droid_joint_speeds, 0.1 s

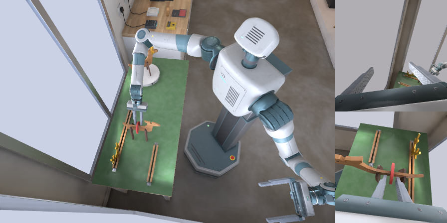R joints 77 58 -106 110 -109 42 6, 586 -264 153, 27 34 -90, 78 -63 0, 32. L joints -24 21 83 133 -65 79 -15, 301 498 466, 92 -39 -7, -34 -88 34, 128. Torso joints 855. Base. Camera 649 359 1340, -21 -44 -87, -87 49 -4

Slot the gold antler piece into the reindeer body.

[0.02, 0.01, 0.01, 0.01, 0.02, 0.02, -0.01, 0.75, 0.00, 0.00, 0.00, 0.00, 0.00, 0.00, 0.00, 0.00, 0.000, 0.000, 0.000, 0.00]
